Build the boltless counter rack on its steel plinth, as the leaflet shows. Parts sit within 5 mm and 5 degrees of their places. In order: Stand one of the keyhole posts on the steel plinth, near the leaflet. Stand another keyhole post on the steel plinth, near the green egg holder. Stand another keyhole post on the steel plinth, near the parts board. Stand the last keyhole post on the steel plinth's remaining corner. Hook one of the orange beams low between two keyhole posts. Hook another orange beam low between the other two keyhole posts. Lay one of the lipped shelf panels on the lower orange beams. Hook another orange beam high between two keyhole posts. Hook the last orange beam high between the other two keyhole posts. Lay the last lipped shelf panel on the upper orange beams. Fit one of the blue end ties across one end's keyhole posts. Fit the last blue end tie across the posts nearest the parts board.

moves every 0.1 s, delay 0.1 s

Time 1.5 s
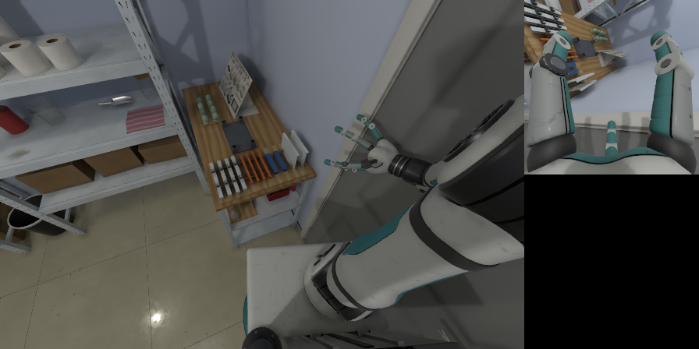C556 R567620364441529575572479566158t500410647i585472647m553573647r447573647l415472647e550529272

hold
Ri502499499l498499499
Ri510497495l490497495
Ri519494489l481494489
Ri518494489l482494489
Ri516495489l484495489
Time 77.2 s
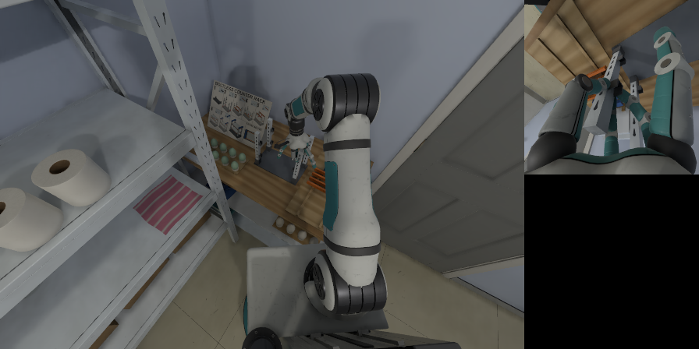C556 R542686405518598490549501587016t500483647i589471645m510512646r491512646l410471645e538559333

R501505499
R501504499
R501504499
R501504499t500523485m500486493r500483491
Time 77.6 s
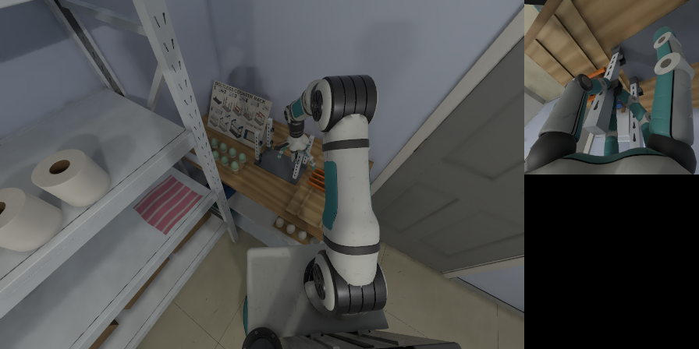C556 R542688405518598490549501587016t500483647i589471645m510512646r491512646l410471645e538561334

hold
hold
hold
Rt500513493m499493497r502492496
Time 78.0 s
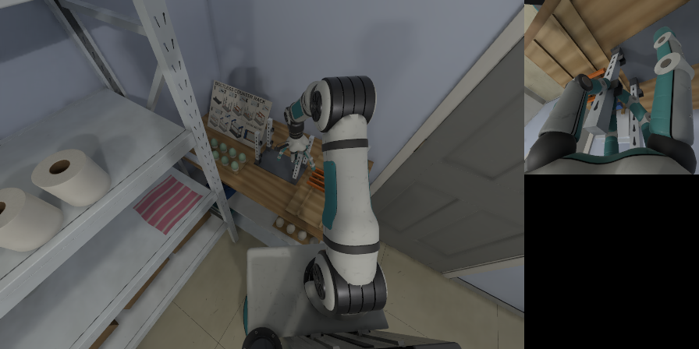C556 R542690405518598490549501587016t500483647i589471645m510512646r491512646l410471645e538561334

Rt500501500m500499500r500499500
Rt500499500m501500500r499500500
Rm501500500r499500500
Rt500500499m501500499
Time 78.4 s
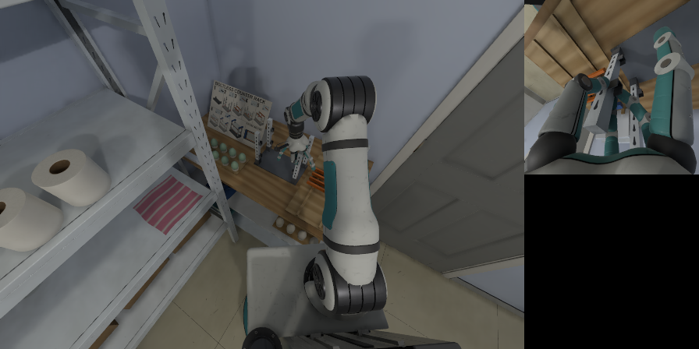C556 R542690405517598490549501587020t500481648i589471645m510513647r490514647l410471645e538561334

Rt500500499m501501499r499501499
Rt500496499m503504499r496503499
Rt500492499i511496493m505507500r493508499l489496494
Ri516495490m505507501r494507501l485495491
Rt500496500i518495488r497505501l485495490
Ri514496490l488496491
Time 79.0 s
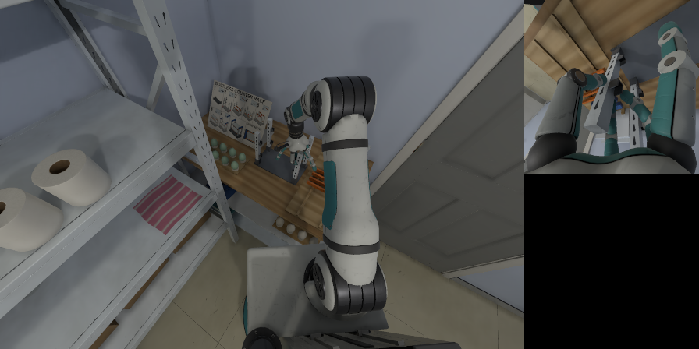C556 R542690405518598490549501587034t500473646i597468641m514519646r485520646l402468641e538561334

Ri509497493l491497492
R501495498m500501500l493498495
R501486499i502499498
R501478499t500501500
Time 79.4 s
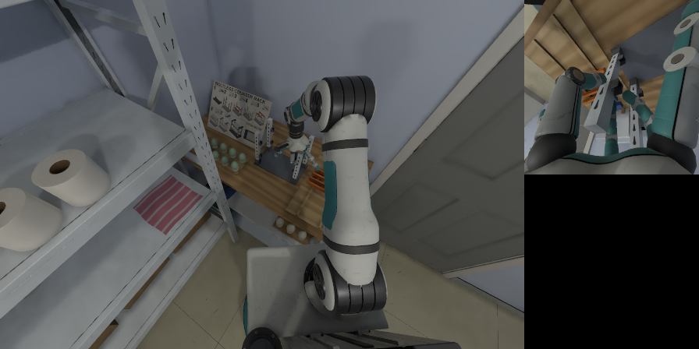C556 R542689405518598490549501587038t500472647i612464630m516521646r484521646l390464631e538561334

R501475499l499500499
R501474499
R501474499
R501475499
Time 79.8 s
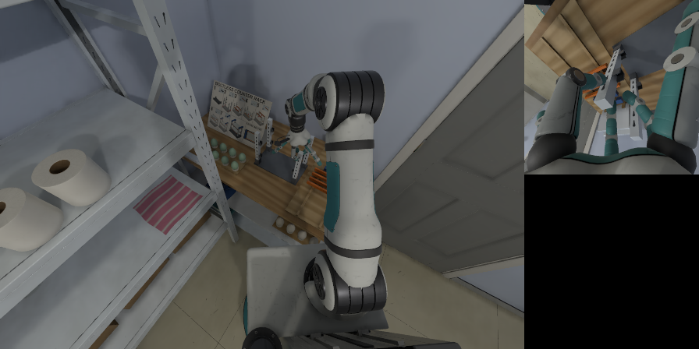C556 R542679405517598490549500587038t500473647i612463630m516522646r484521646l388463629e538556330

R501477499
R501482499
R501490499
hold
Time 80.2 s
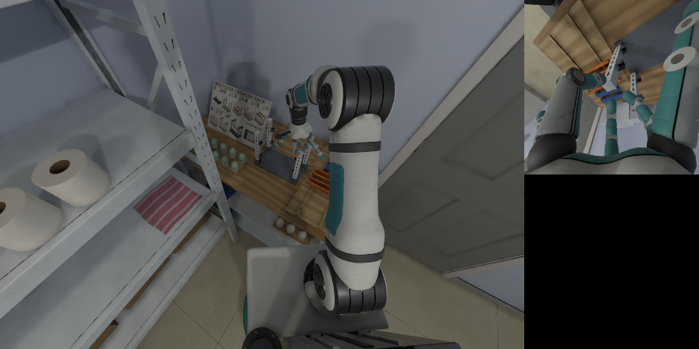C556 R542670405518598490549500587038t500473647i612463630m516522646r484521646l387463629e538552326

hold
hold
hold
R515495495502500498500t500503500m498498500r502498500
R530493491504498496500t500505500m497496500r503496500
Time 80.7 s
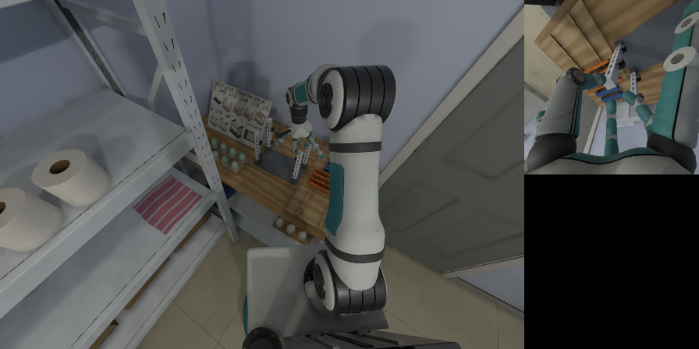C556 R542669405518598490549501587038t500473647i612463630m516522646r484521646l387463629e538552326

R539498486505486499500t500505500
R539508484503473504500t500504500m497496500r503496500
R533515484502466506500t500505498m498497498r502497498l501500501
R527521486503466507500t500501500m500499500r501499500l500500501
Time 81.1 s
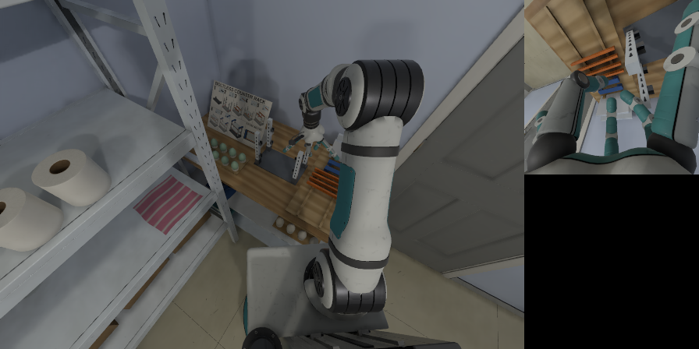C556 R556670401519598499530495595028t500479647i612463630m513518647r487518647l387463629e544547320

R527529484504475508500t500502499m499498499r501498499
R530536481505489508500t500507497i498501502m496495498r504495498l504501504
R529538480504511508500t500499500i500500499m500501500r499501500l501500500
R525536482501529507500t500502499i499500500m499498499r501498499l500500499
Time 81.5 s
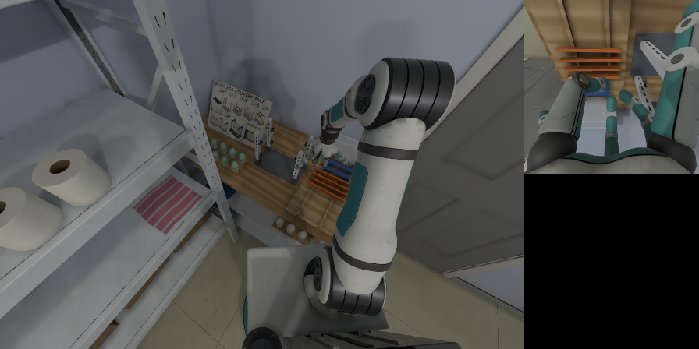C556 R567682394506599509496491600021t500483645i612463630m511515645r489515645l389464631e552546319

R523536481498536506500t500496502i502499498m502502502r498503502l497499497
R523538480496535505500i502499498l498499498
R526542479495526503500l498499498
R526545480494515501500i503499497l496499496
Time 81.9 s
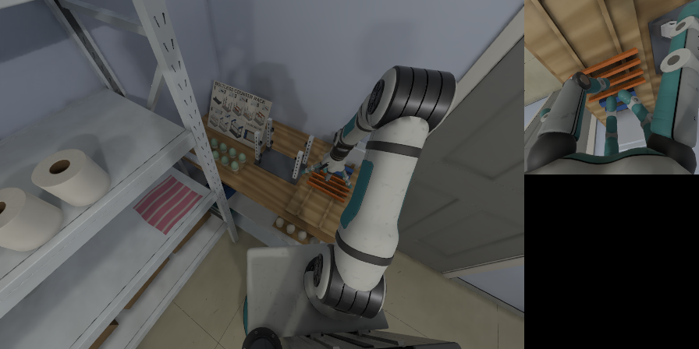C556 R577698386501600506542494591023t500481646i610464632m512516646r489516646l391464633e560553325

R518540485496507500500l496499496
R508530492498502499500l496499496
R502515497
R500504499500499500500
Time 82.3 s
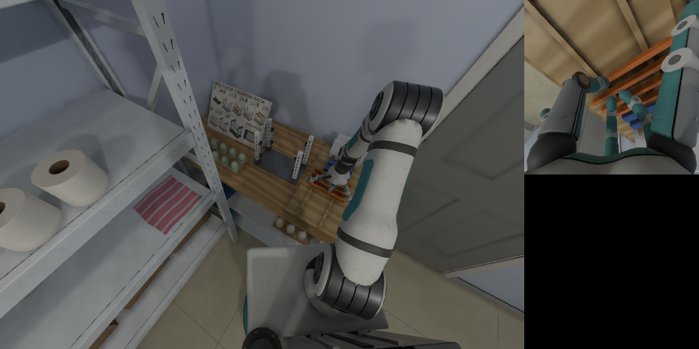C556 R585716380500600500555500584024t500481646i611464631m512516647r488516647l391464633e567564332

hold
hold
hold
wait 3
R499500499
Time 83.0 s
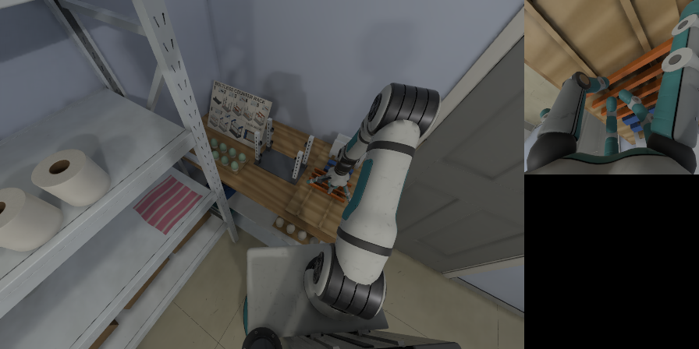C556 R585717380500600499554500584024t500481646i611464631m512516647r488516647l391464633e568565333

hold
hold
hold
R501510500500502500500
R501520501501503500500
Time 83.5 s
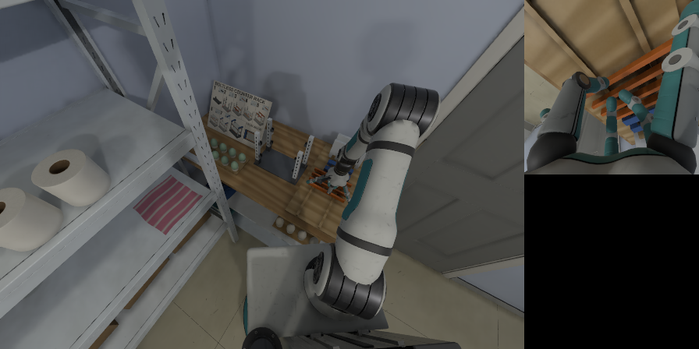C556 R585717380500600499554500584024t500481646i611464631m512516647r488516647l391464633e568565333

R501522500
R500518500501501500500
R500515499500501500500
R500512499
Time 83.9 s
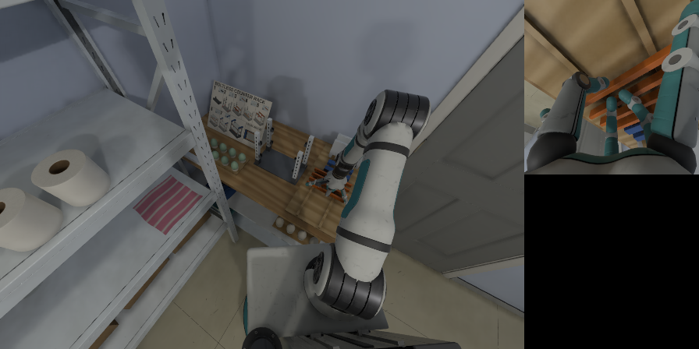C556 R585726380500600500557500582024t500481646i611464631m512516647r488516647l391464633e569572337

R500507499
hold
hold
R500502499t500503500i502500498m498498500r502497500
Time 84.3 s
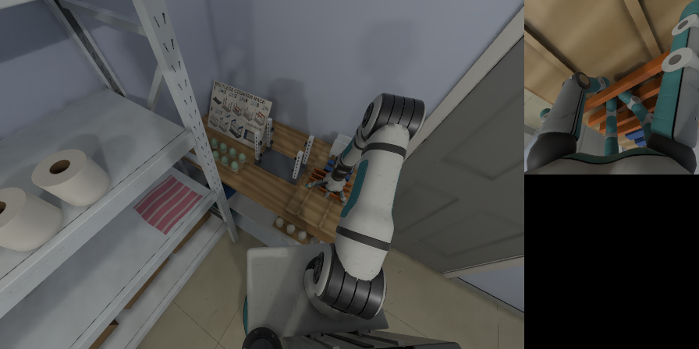C556 R585729381500600501557499582023t500481646i611464631m512515646r488516647l391464633e570574339

Rt500504500m497497500r503496500
Rt500504500r503496500
Rt500504501m497498501r504496500
Rt500504501m497497501r504496500
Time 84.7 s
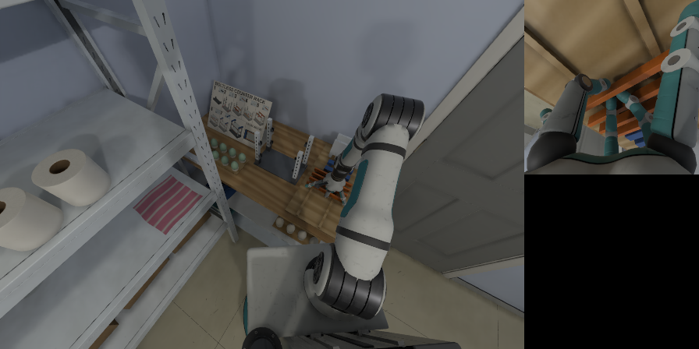C556 R585729381500600501557499582017t500484646i610464631m510512646r490513647l391464633e570575339

Rt500505500r504496500
Rt500503499m496495499
Rt500506497i502499498m497496497r503495497l497499497
Rt500515491i499500500m492489492r508489492l499500499
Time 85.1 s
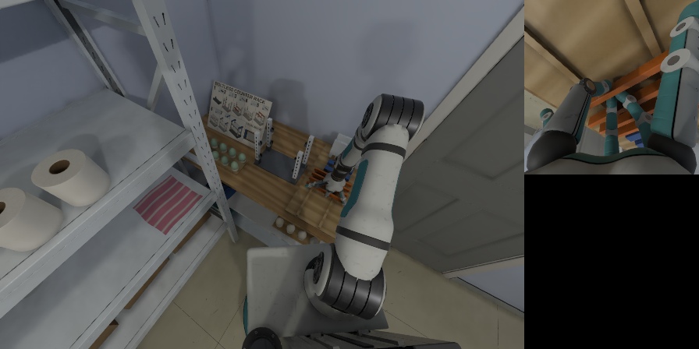C556 R585729381500600500557500582010t500487648i610464632m507510648r493510648l391464633e570575339

Rt500523484i497501503m488484486r512484486l502501502
R500491499t500524483i495502504m488483486r512483485l505502504
R500478499i495502504m488483486r512482486l505502504
R500466499i495502504l505502504
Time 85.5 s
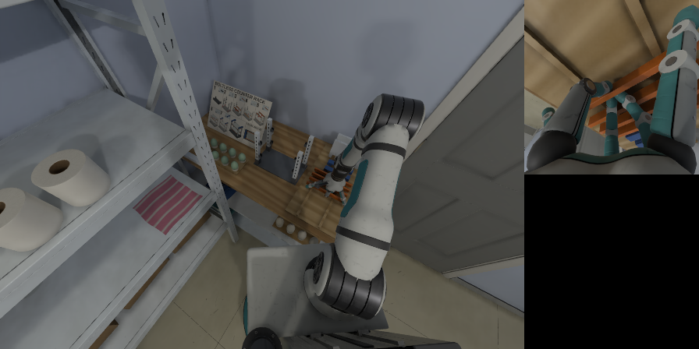C556 R585728380500600500557500582006t500489646i606466635m506509646r494509646l394465635e570574338

R500460499i494502504l506502504
R497454501501506501500
R494446504502516503500
R490441509504523505500i496501502l504501502
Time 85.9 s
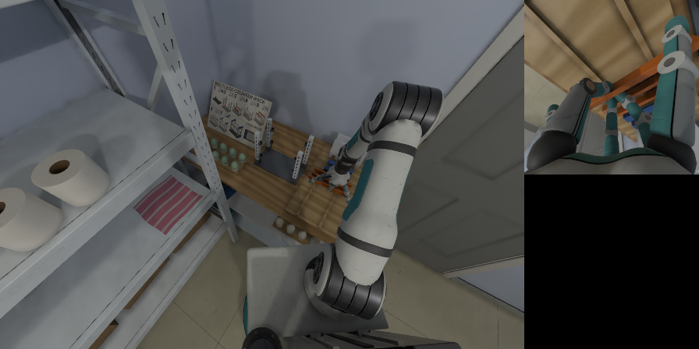C556 R585712381500600501560500580006t500489646i599468640m506509646r494509646l401468640e567562331

R486440513506526507500i495501503l504501502
R485441519509517506500i495501503l504501502
R487444527513500502500i496501502l504501502
R485452535513486496500l504501502
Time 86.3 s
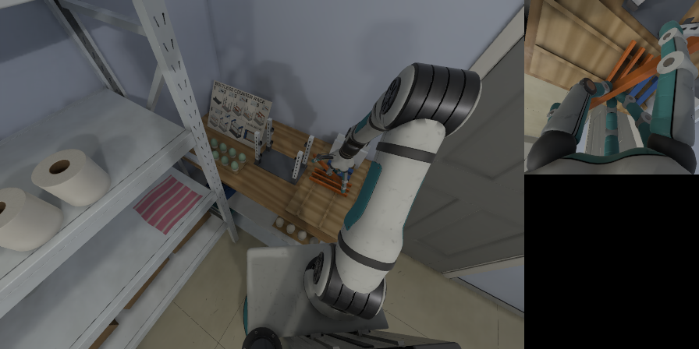C556 R579687387493599511582499558006t500489646i595469643m506509646r494509646l405469642e561547317

R479462543509479492500
R471472546503485491500i498501501l503501501
R464480545497500493500
R458485542494510495500
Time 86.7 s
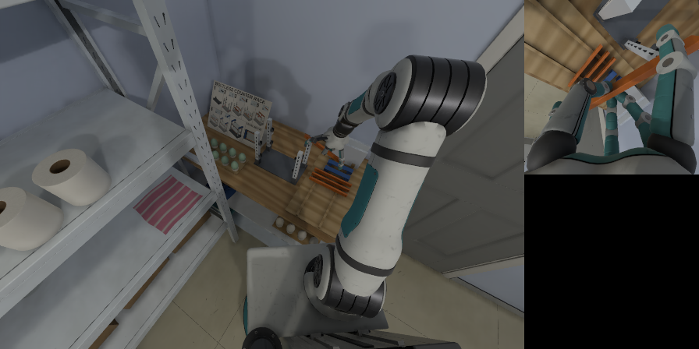C556 R570670405498597523566484573006t500489646i592470644m506509646r494509646l409470644e554544315

R453486541493513495500
R450487538492507496500
R447489533491495499500
R450498527490484503500
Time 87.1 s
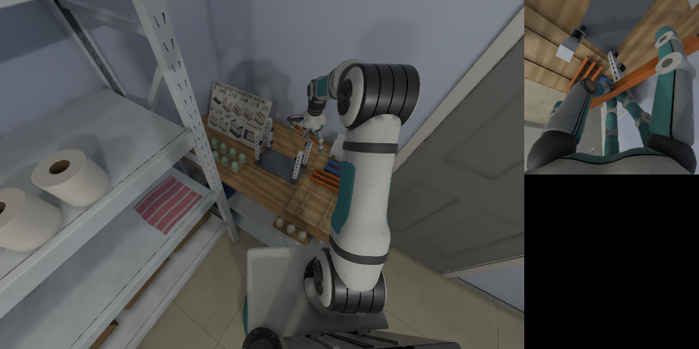C556 R551664423508599511575486565006t500489646i591471645m506509646r494509646l410471645e544552326

R457514520492479506500
R471528512495482506500
R488535506498490504500
R500537502
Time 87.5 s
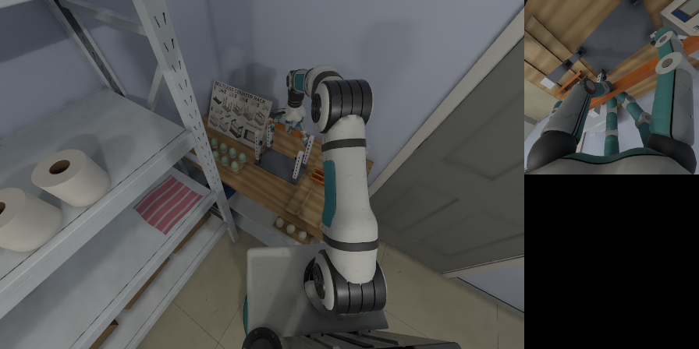C556 R532669431502600500556499583006t500489646i591471645m506509646r494509646l410471645e538566338

R503538500
R503538500
R502538501
R503538502
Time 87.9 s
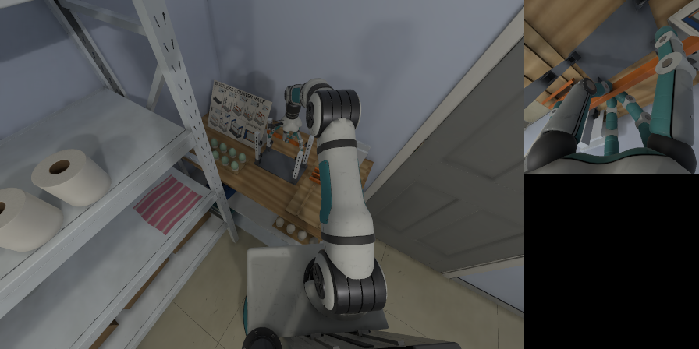C556 R532686433500600499554500584006t500489646i591471645m506509646r494509646l410471645e538574343

R505537504
R507533507
R508529509
R507521508
